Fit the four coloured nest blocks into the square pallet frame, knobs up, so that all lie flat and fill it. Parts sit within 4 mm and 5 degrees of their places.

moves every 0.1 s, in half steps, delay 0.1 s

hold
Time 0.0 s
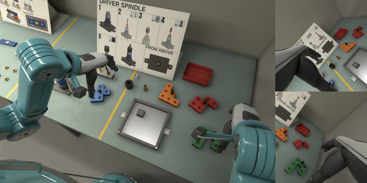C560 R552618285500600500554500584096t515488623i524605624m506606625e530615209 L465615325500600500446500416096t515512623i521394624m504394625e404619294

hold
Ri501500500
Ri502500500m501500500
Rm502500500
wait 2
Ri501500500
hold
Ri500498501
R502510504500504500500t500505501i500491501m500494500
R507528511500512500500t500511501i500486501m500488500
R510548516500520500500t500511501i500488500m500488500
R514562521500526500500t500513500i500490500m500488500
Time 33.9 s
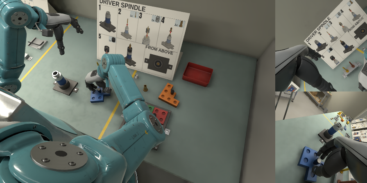C560 R444670351500600499404500528031t515524624i524570625m506570625e496616283 L429615371500600500460500408096t515512623i521394624m504394625e374619331

hold
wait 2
Rt500505500i500495500m500495500
hold
Rt500505500i500495500m500495500
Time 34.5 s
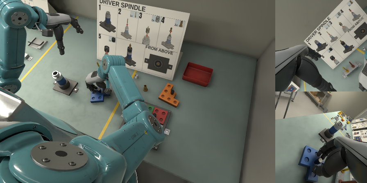C560 R444671351500600500404500528024t516527624i524567625m506567625e496616282 L429615371500600500460500408096t515512623i521394624m504394625e374619331

Rt500504500i500495500m500495500
Rt500504500i500495500m500495500
Rt499504500i500495500m500495500
Rt499504500i500494500m500495500
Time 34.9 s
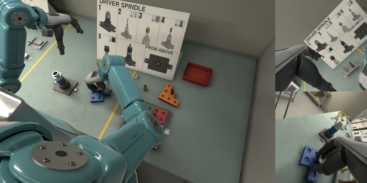C560 R444671351500600500404500528013t515532624i524560626m506560625e496616282 L429615371500600500460500408096t515512623i521394624m504394625e374619331

Rt500504500i500494500m500495500
Rt500505500i500494500m500495500
Rt500502499i499498499m500500499
Rt501508497i499496498m500498498
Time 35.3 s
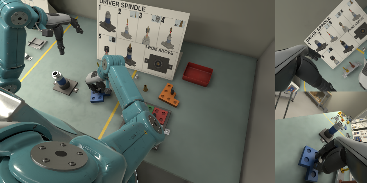C560 R444671351500600500404500528009t515533625i524557626m506557626e496616282 L429615371500600500460500408096t515512623i521394624m504394625e374619331

Rt501514495i498494497m500495497
Rt502517494i498492497m499493497
Rt502515495i498491497
hold
hold
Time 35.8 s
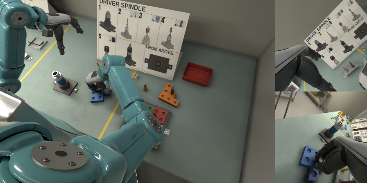C560 R444671351500600500404500528006t515535624i524557626m506556624e496616282 L429615371500600500460500408096t515512623i521394624m504394625e374619331

R500492500m500495498
R500482500
R500466500
R500454500
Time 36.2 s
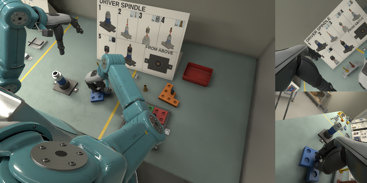C560 R444667351500600500404500528006t515535624i524558626m506556624e497615283 L429615371500600500460500408096t515512623i521394624m504394625e374619331

R500448500
R500448500
R500458500
R500472500
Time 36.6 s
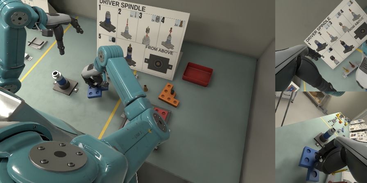C560 R444657351500600500404500528006t515535624i524558626m506556624e499614284 L429615371500600500460500408096t515512623i521394624m504394625e374619331

R500486500
hold
hold
hold
R514492486500504500500
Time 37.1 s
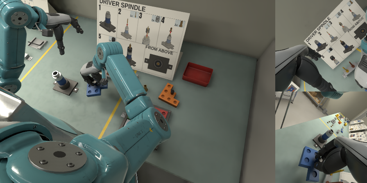C560 R444655351500600500404500528006t515535624i524558626m506556624e500613284 L429615371500600500460500408096t515512623i521394624m504394625e374619331

R529486470499510502500
R546482455500516503500
R558480444500518503500
R565482434497520503500
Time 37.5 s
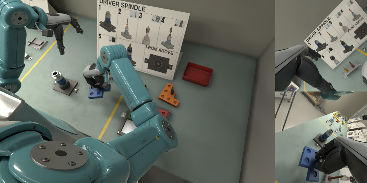C560 R451652344499600500407499536006t515535624i524558626m506556624e508615273 L429615371500600500460500409096t515512623i521394624m504394625e374619331

R571484431497522503500
R573490428497524503500
R573496428497524503500e545486395
R573506428497524503500
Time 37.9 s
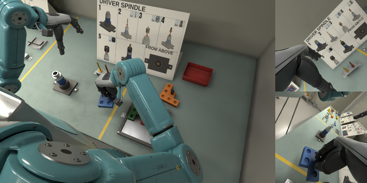C560 R466649329496600500414497551006t515535624i524558626m506556624e520613252 L429615371500600500460500409096t515512623i521394624m504394625e373619331

R572514429499522502500i498490496m500496498
R565522434500520503500
R559528442500520503500
R544536458499516502500
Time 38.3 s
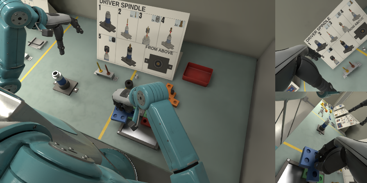C560 R481653314494600500424495565006t515535624i524557626m506556624e527605231 L429615371500600500460500409096t515512623i521394624m504394625e373619331

R527542473499510502500
R513540487
R504532495
R500516500
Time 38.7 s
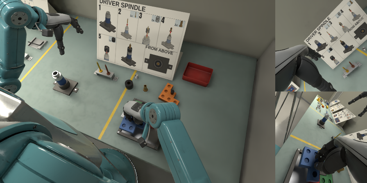C560 R486661309493600500428495569006t515535624i524557626m506556624e526604226 L429615371500600500460500408096t515512623i521394624m504394625e373619331

hold
hold
hold
R498504499500504500500
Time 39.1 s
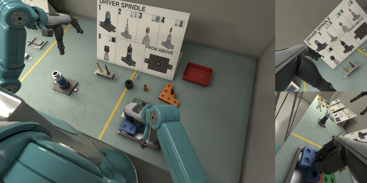C560 R486663309493600500428495570006t515535624i524557626m506556624e526604226 L429615371500600500460500408096t515512623i521394624m504394625e374619331

R498510499498506499500
R500510500
R500508500500502500500
R500508500
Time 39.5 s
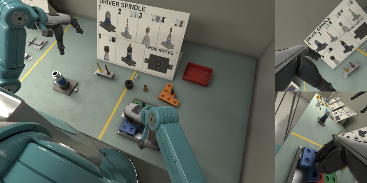C560 R486664309493600500430495571006t515535624i524557626m506556624e525605226 L429615371500600500460500408096t515512623i521394624m504394625e374619331

R501508498
R501506498
R500504500
hold
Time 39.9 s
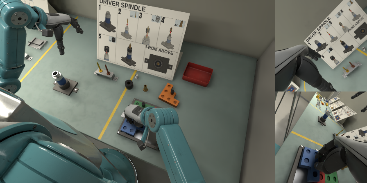C560 R486666309493600500430495572006t515535624i524557626m506556624e525605226 L429615371500600500460500408096t515512623i521394624m504394625e373619331

hold
hold
R500496500
R500490500
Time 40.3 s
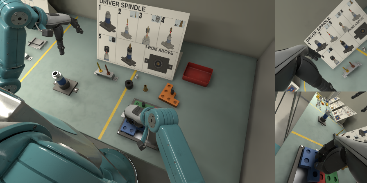C560 R486666309494600500430495572006t515535624i524557626m506556624e525605225 L429615371500600500460500408096t515512623i521394624m504394625e373619331

R500488500
R500488500
hold
hold
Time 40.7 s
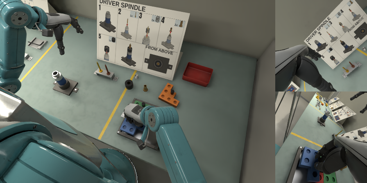C560 R486663309494600500430495572006t515535624i524557626m506556624e526604225 L429615371500600500460500408096t515512623i521394624m504394625e374619331

hold
R500500500499500502500i497489496m500497499
hold
R500504500499500502500
R500508500
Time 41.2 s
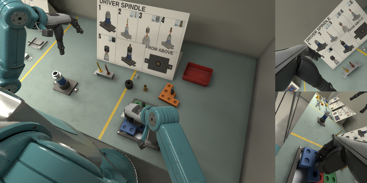C560 R486664309493600500430495572006t515535624i524557626m506556625e526605226 L429615371500600500460500408096t515512623i521394624m504394625e374619331

R500508500
R500506500
R500506500
R500506500
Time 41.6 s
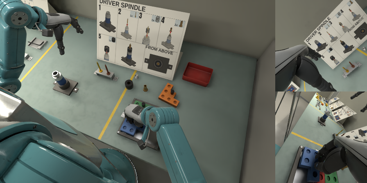C560 R486666309493600499430495572006t514535624i524557626m506556625e525605226 L429615371500600500460500408096t515512623i521394624m504394625e374619331

hold
hold
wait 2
R502500501
R502504501
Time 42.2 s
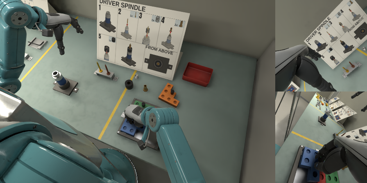C560 R486666309493600499430495572006t514535624i524557626m506556625e525605226 L429615371500600500460500408096t515512623i521394624m504394625e374619331

R499506502
R497508500
R498510499
R498510499
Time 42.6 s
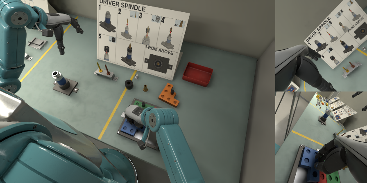C560 R486668309493600499430495572006t515535624i524557626m506556625e524606226 L429615371500600500460500408096t515512623i521394624m504394625e374619331

R497508500500502503500
hold
R498502499500500500500
hold
